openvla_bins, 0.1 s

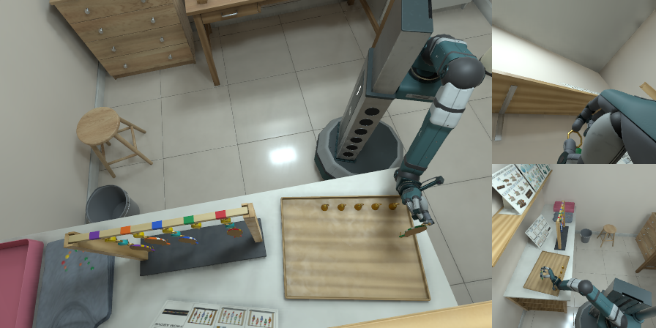R 520 176 782, 13 82 -55, -76 -27 -59, 8, tips 18 30 107, 18 61 108, 6 44 68. Base. Camera 1908, -10 -40 -91

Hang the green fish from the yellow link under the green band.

128 128 128 128 128 128 13 128 128 128 128 128 128 128 128 128 113 128 128
